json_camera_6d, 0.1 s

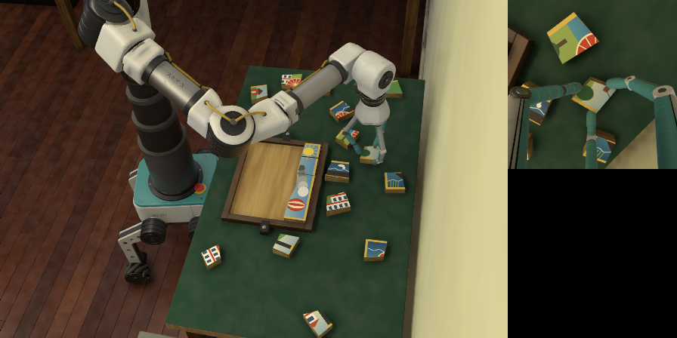R 312 -47 1695, 10 61 78, 98 6 -18, 47, tips 0 -25 199, 29 14 199, -29 15 199. Base. Camera 1354, -10 -61 -78
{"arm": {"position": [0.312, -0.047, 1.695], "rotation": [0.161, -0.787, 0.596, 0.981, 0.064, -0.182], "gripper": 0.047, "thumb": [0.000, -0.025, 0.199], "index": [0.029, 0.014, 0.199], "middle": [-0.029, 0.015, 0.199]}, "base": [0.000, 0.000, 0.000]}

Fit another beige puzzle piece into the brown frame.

{"arm": {"position": [0.309, -0.055, 1.683], "rotation": [0.162, -0.787, 0.595, 0.981, 0.064, -0.181], "gripper": 0.032, "thumb": [0.000, -0.023, 0.198], "index": [0.020, 0.012, 0.197], "middle": [-0.020, 0.012, 0.198]}, "base": [0.000, 0.000, 0.000]}
